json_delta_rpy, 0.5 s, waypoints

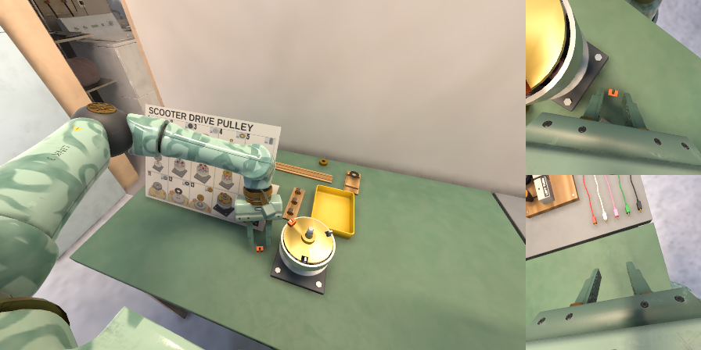R 367 -458 182, 1 -42 -91, -100 2 -2, 46. L 376 121 43, -38 -17 -91, -40 92 0, 33. Base. Camera 149 28 520, 67 25 -70, 35 -94 0

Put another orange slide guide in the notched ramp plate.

{"right": {"position": {"x": -0.1, "y": 0.1, "z": 0.1}}, "left": {"position": {"x": -8.7, "y": -3.6, "z": -20.5}, "rotation": {"roll": 0.0, "pitch": 0.0, "yaw": 0.5}}}
